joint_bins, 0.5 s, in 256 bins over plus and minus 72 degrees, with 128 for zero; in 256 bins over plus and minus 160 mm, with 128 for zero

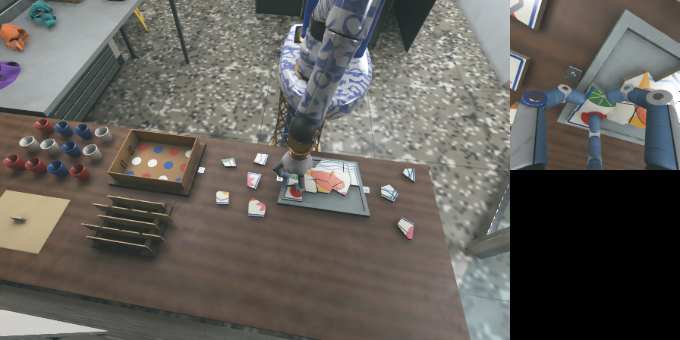R joints -6 42 -15 120 31 22 -118, 446 -36 32, 0 2 -100, 10 99 2, 36, tips 0 -24 132, 23 13 132, -25 14 132. Torso joints 588. Base. Camera 873 -97 753, -52 -8 -85, -15 99 0

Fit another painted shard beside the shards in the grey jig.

129 130 130 127 129 126 128 38 128 128 128 128 128 128 128 128 128 128 128 128 128
